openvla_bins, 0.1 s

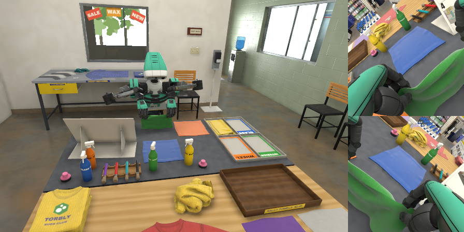R -226 8 1611, 4 92 40, 37 36 -86, 2, tips 15 43 122, 21 58 126, 5 61 126, -13 53 122, -28 54 109. L -46 -1 1648, -10 92 39, -7 -39 92, 0, tips 17 -48 121, 22 -60 126, 3 -55 123, -12 -53 122, -28 -54 109. Base. Camera 806, 4 -91 -41

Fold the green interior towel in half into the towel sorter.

130 123 125 128 128 128 0 128 128 128 128 128 128 128 128 128 128 128 128 128 128 128 130 123 125 128 128 128 0 128 128 128 128 128 128 128 128 128 128 128 128 128 128 128 128 128 128
